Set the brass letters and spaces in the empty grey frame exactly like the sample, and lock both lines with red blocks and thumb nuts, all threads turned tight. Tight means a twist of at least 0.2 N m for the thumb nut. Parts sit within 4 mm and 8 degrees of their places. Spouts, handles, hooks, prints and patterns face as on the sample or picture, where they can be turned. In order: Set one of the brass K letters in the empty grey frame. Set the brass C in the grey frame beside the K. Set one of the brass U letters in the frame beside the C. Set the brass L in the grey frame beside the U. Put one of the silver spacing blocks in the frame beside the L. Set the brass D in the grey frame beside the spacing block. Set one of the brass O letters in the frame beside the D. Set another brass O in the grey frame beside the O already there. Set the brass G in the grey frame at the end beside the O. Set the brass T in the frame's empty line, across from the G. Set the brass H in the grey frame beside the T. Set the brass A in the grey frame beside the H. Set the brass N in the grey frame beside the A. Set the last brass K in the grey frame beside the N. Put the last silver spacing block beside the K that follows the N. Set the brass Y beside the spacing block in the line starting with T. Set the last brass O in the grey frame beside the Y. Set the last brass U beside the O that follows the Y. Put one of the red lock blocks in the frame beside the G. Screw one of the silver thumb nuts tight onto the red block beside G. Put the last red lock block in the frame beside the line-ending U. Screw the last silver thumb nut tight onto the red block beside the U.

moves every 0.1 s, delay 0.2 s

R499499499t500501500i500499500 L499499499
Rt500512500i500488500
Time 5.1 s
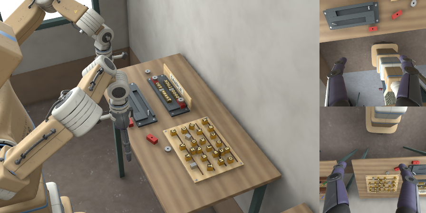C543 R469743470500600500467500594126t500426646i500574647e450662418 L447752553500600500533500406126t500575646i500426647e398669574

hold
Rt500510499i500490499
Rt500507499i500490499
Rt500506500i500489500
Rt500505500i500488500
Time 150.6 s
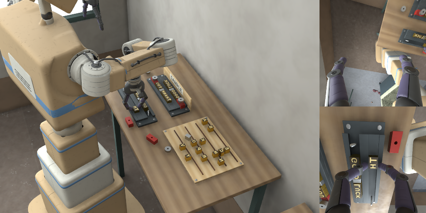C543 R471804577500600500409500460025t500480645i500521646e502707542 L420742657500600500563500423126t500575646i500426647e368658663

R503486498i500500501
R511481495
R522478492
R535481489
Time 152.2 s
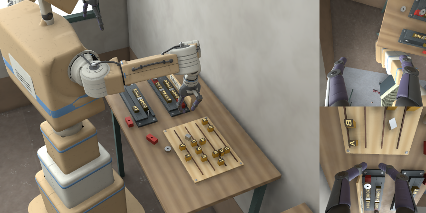C543 R534794561499600500408499460027t500478646i500522647e518696516 L420742657500600500563500423126t500575646i500426647e368658663

R527510492
R517511494
R507508497
R501505498
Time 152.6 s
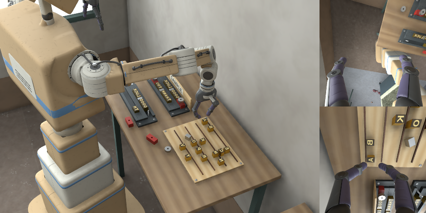C543 R548798557499600499408499460027t500478646i500522647e517701520 L420742657500600500563500423126t500575646i500426647e368658663

hold
hold
hold
hold
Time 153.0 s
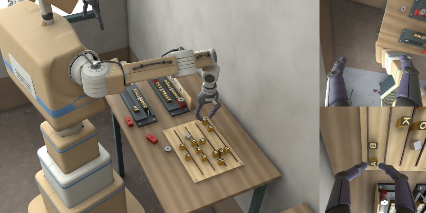C543 R548800557500600500408500460027t500478646i500522647e517702520 L420742657500600500563500423126t500575646i500426647e368658663

hold
R498498499
hold
R498498499
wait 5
R497505499
R496510499
R497510499
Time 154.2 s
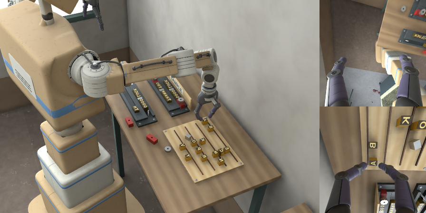C543 R548801557500600500408500460027t500478646i500522647e517703520 L420742657500600500563500423126t500575646i500426647e368658663

R499506499
hold
hold
hold
